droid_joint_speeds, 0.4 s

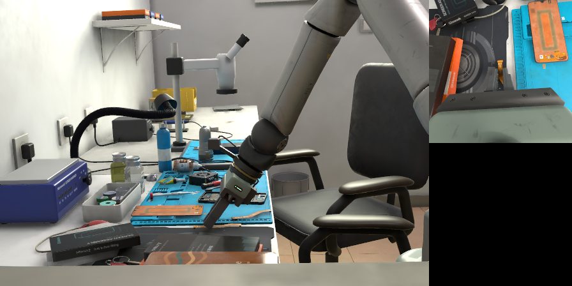R joints 70 39 20 116 70 19 55, 443 -362 823, 59 2 -81, 4 -100 0, 10. Torso joints 476. Camera 344 693 1195, 8 -98 -19, -100 -7 -4

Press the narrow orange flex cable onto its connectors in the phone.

[-0.20, -0.16, -0.39, -0.22, -0.41, 0.31, 0.62, 0.93, 0.000]
